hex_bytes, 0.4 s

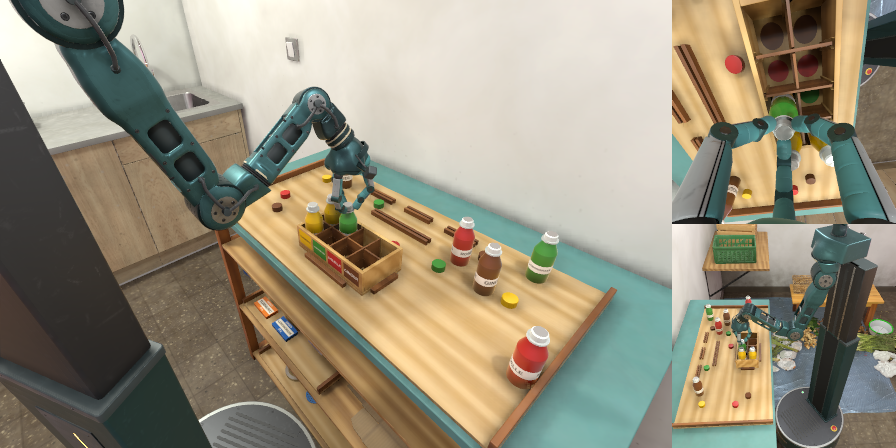R 11 436 713, -1 100 1, -100 -1 0, 22, tips 0 -19 152, 17 10 152, -16 9 152. Base. Camera 577, -2 57 82, 100 4 0

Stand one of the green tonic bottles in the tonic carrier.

8017E1788800800800C498007A280484E82F8057B1830805800800800
